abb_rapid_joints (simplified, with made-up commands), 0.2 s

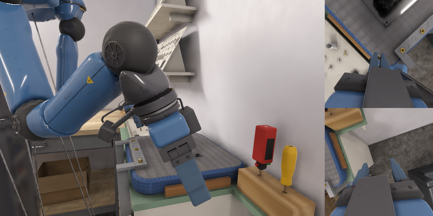R joints 34 21 102 16 -102 -34, 548 -459 200, 42 5 -91, 10 -99 0, 64. L joints 9 -15 127 22 -94 -42, 403 184 118, 35 -32 -88, -62 -78 4, 10. Torso joints 804. Base. Camera 491 -733 368, 3 98 -17, 100 -3 1
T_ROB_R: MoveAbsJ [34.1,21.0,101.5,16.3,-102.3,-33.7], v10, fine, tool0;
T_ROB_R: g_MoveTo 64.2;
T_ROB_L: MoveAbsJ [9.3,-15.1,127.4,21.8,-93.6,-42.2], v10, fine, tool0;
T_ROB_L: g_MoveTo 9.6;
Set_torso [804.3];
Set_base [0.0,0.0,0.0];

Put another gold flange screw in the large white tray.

T_ROB_R: MoveAbsJ [34.0,21.0,101.5,16.2,-102.3,-33.7], v10, fine, tool0;
T_ROB_L: MoveAbsJ [22.4,-13.0,120.7,30.0,-93.8,-60.3], v300, fine, tool0;
T_ROB_L: g_MoveTo 0.0;
Set_base [-0.1,0.1,0.0];
